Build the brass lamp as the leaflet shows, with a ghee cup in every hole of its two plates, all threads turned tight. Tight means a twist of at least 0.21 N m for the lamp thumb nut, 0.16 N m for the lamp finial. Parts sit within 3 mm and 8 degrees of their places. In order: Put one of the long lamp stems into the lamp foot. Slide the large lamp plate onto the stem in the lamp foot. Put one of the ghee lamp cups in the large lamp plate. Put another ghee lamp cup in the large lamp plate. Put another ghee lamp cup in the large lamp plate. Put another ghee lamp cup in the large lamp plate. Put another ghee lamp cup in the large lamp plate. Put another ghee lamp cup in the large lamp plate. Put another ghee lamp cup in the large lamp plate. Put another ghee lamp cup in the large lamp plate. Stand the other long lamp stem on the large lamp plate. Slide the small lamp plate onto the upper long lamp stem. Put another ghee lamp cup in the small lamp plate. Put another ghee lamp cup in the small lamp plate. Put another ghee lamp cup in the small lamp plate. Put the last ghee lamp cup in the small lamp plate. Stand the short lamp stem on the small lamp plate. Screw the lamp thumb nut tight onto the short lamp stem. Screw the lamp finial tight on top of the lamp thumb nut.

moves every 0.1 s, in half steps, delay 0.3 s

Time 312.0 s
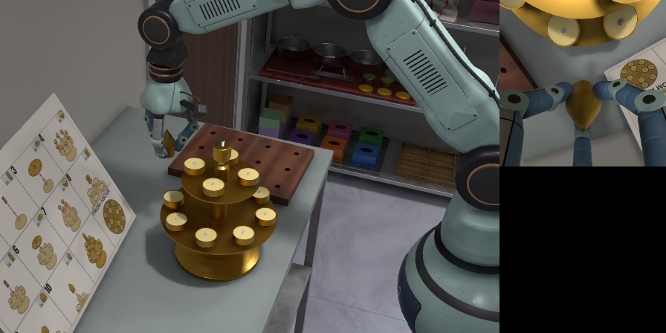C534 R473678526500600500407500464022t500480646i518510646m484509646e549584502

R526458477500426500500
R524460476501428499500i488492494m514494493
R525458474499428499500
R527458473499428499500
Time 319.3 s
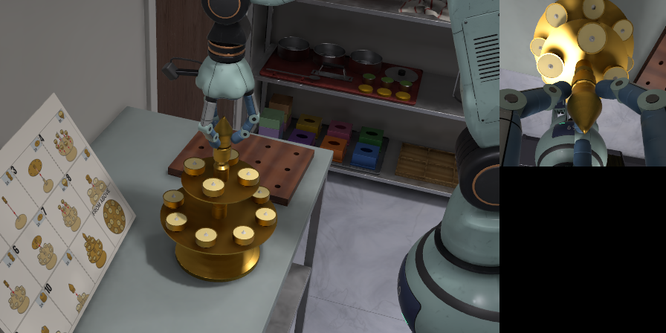C534 R499656501499600500542500591028t500479646i520512646m481511645e580563489

R500500500500382500500m503500499
R499500501500384500500
R499500501499384499500
R500500500499384499500m503499499
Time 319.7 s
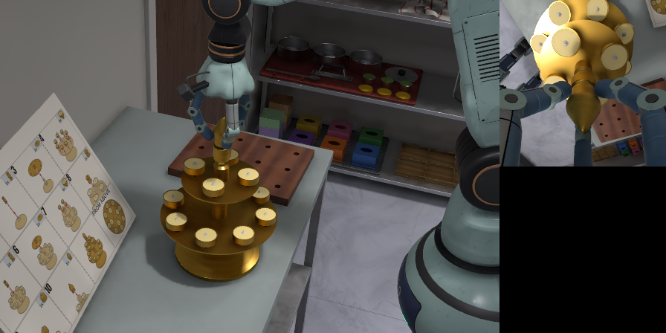C534 R499656502499600500458500591028t500479646i520511646m481511645e580563489

R499500499500384500500
R499500499500384500500
R501500499500382500500
R500500500500384500500m503499499
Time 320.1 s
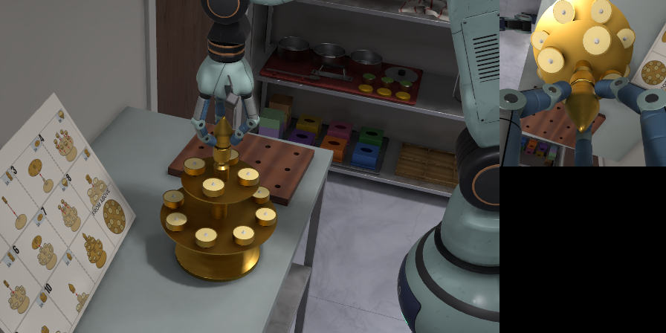C534 R499656502500600500404500526027t500478646i520511646m483512645e580563489

R500500500500384500500
R500500500500384500500
R501500499500384500500m502499499
R501500499500384500500
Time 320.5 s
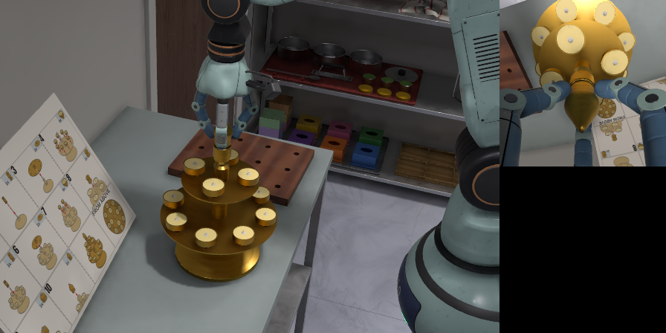C534 R499656502500600500425500434027t500478646i520511646m483511645e580564489

R500500500500384500500m502499499
R500500500500384500500
R500500500500384500500m502499499
R500500500500386500500
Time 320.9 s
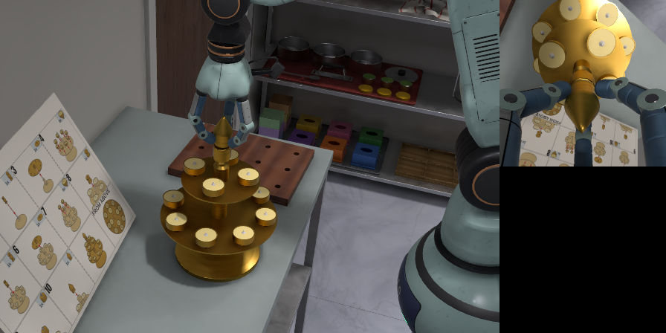C534 R499656502500600500491500400027t500478646i520511646m483511645e580563489

R500500500500384500500
R501500501500392500500m501500499
R501500501500434500500
R501500501500476500500
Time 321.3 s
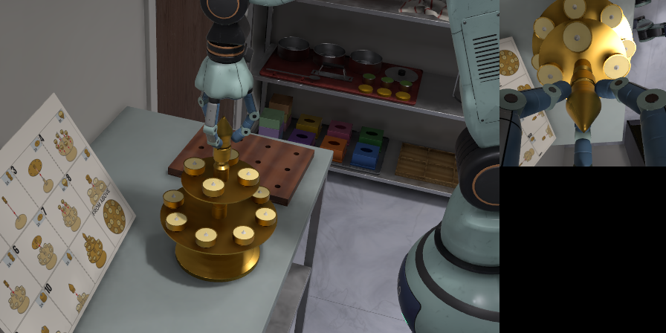C534 R499656502500600500571500429027t500478646i520511646m483510645e580564489

R500500500500496500500
Rm502501500
Rt500503501i497499501m497502502
R500498500500508500500m496502502
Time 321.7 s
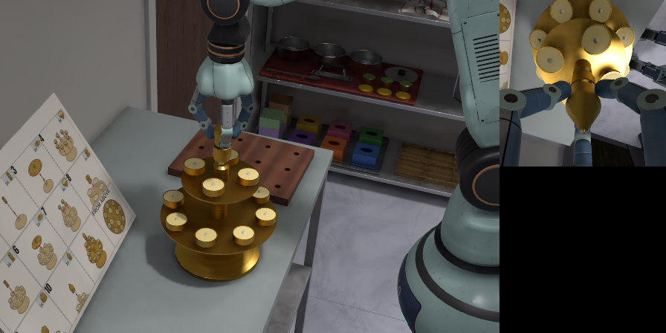C534 R499656502500600500593500464027t500478646i520511646m482510644e580564489

R500500500500516500500t500503501i496499501
R500500500500518500500t500501499i497499498m501499499
R500500500500520500500t500504497i493496496m507496497
R501500499500526500500t500506497i491495495m509495497
R501500499500538500500t500505498i493497497m505497499
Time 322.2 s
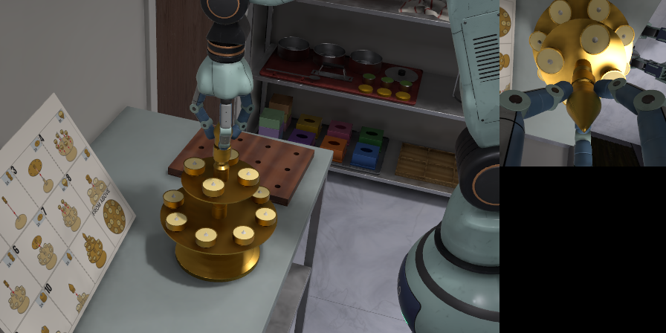C534 R499656502500600500591500458027t500480647i519510647m480512646e580564489

R500500500500566500500t500506498i491497497m505497499
R500500500500592500500t500507497i489497495m506496497
R501500499500604500500t500508497i488496495m507495497
R501500499500606500500t500509496i486495494m509494496
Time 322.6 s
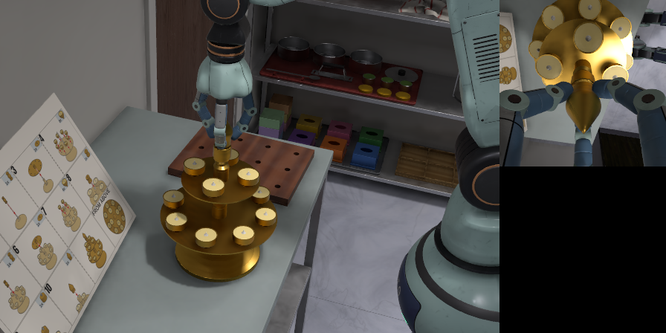C534 R499656502500600500580500441024t500480646i519509646m483510645e580564489

R501498499500606500500t500511495i485494493m510493495
R499498499500606500500m511493494
R499498499500606500500
R500498497500606500500
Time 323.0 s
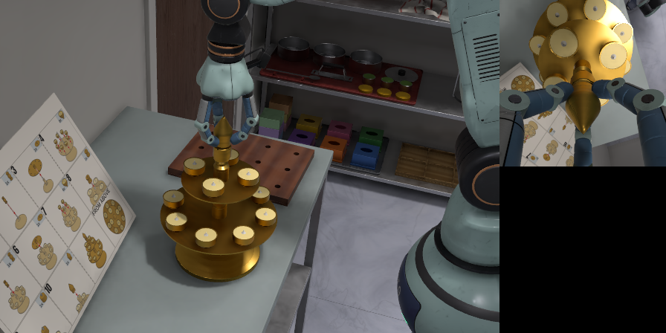C534 R499656502500600500520500402023t500481646i518508646m483510645e580563489

R500498497500606500500
R499498499500606500500
R499498499500606500500
R499498499500606500500
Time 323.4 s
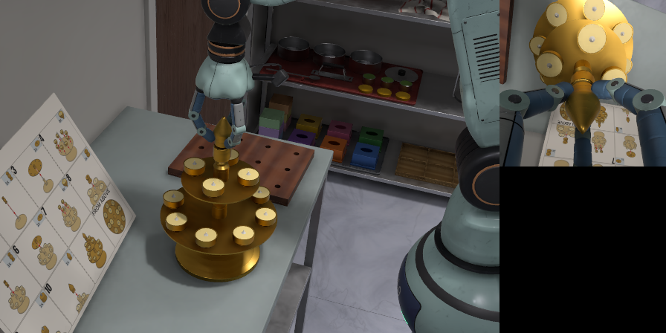C534 R499656502500600500443500418022t500481646i518508646m484509645e580563489

R499498499500606500500
R499498499500606500500
R499498499500606500500
R499498499500606500500
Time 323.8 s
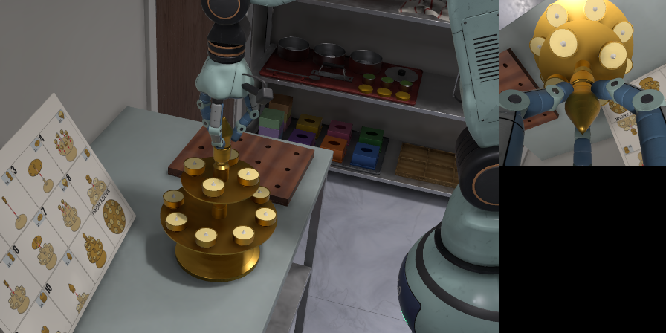C534 R499656502500600500402500482022t500481646i518508646m483509645e580564489

R499498499500606500500
R499498499500608500500
R499498499501608501500
R499498499501606501500
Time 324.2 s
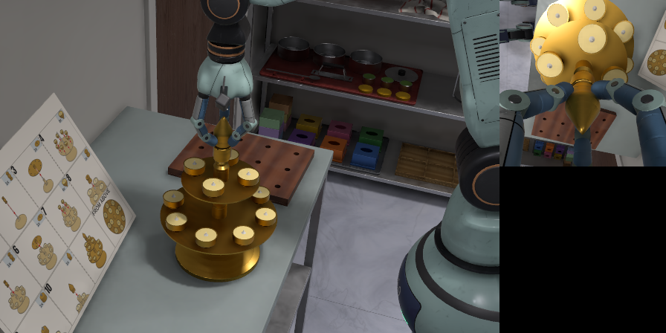C534 R499656502500600500418500558022t500481646i517508646m483509645e580564489

R499498499500606500500i487493494m511492494
R500498500500606500500
R500498500500606500500
R500498500500606500500
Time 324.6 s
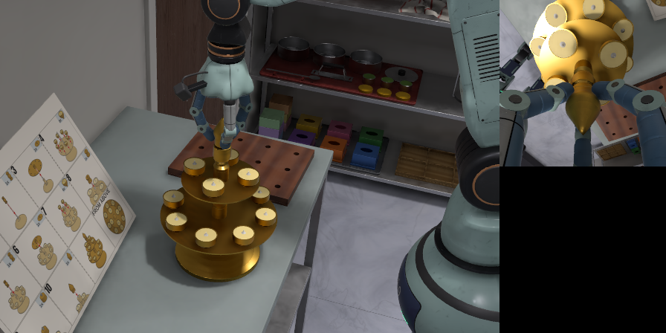C534 R499656502500600500485500599022t500481646i517509646m483510645e580563489

R500498500500606500500
R500498500500606500500
R500498500501608499500
R499498499501600499500
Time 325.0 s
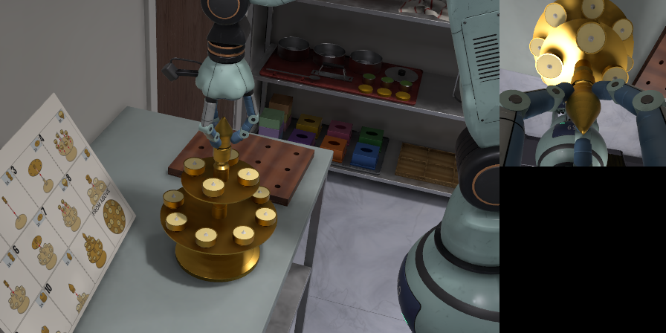C534 R499656502500600500560500580022t500481646i517509646m483510645e580564489

R499498499500562500500
hold
hold
Rt500506497i491495496m506493496
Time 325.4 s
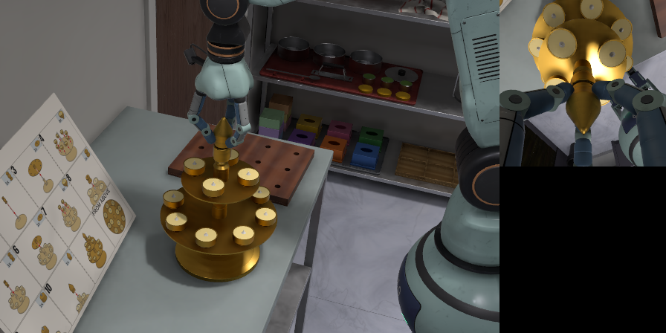C534 R499656502500600500599500514022t500481646i517509646m483510645e579564489

R501498499500496500500t500505498i493496497m505494497
R501498499500480500500t500502499i497499499m502498499
R500498500500460500500t500499500i501501500m499501500
R500498500500426500500t500498500i502501500m498502500
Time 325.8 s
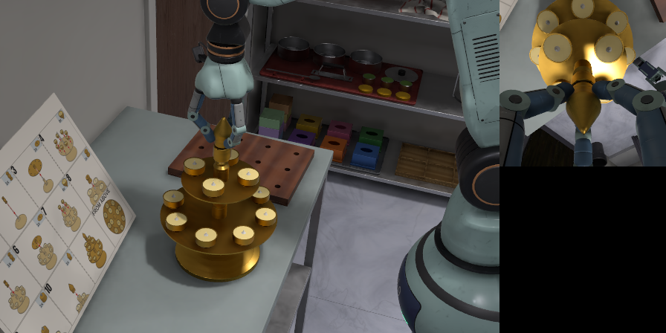C534 R499656502500600500600500505022t500481646i517509646m483510645e579564489

R500498500500398500500
R500498500500386500500
R500500500500384500500m501500500
R500500500500384500500
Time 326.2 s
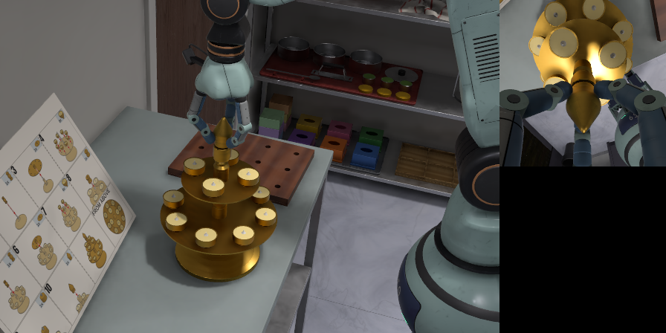C534 R499656502500600500593500536027t500479646i519511647m481511646e580564489

R500500500499384499500
R500500500499384499500
R500500500500384500500
R500500500500384500500
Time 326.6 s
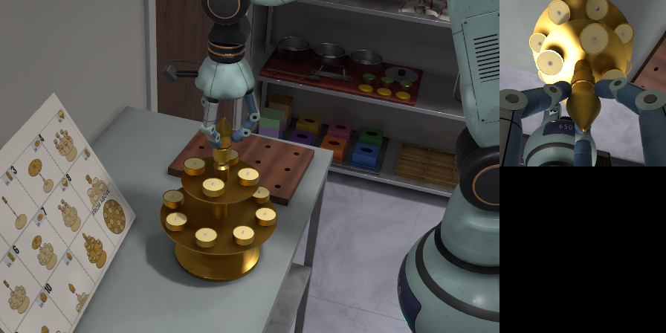C534 R499656502500600500534500594028t500479646i520511647m481511646e580563489

R500500500500382500500
R500500500499384499500m502500499
R500500500499384499500
R500500500500384500500
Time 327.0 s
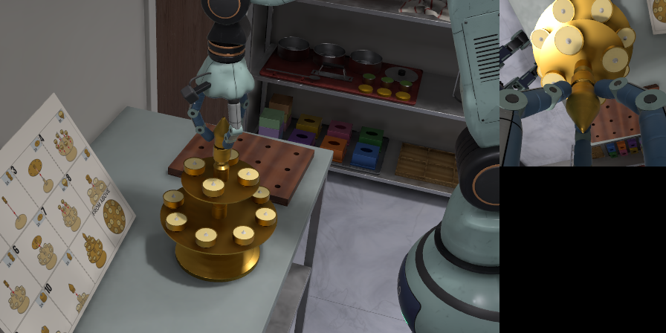C534 R499655502500600501449499586028t500478646i520511646m481511646e580563489

R500500500500384500500
R500500500500382500500
R500500500499384499500
R500500500500384500500
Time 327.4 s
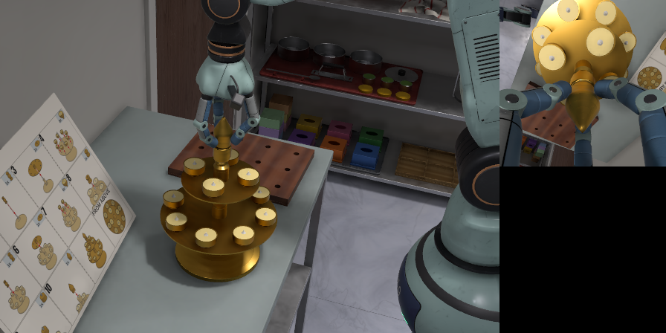C534 R499656502500600500401500517028t500478646i520511646m482512645e580563489

R500500500500384500500
R500500500500384500500
R500500500500384500500m502499500
R500500500501386499500
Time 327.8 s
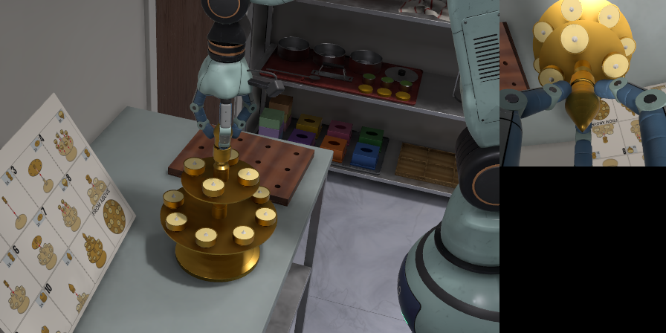C534 R499656502499600500432500426028t500478646i520511646m482512645e580563489

R501500499501384499500
R501500499500384500500
R500500500499384499500m501499499
R500500500499384499500
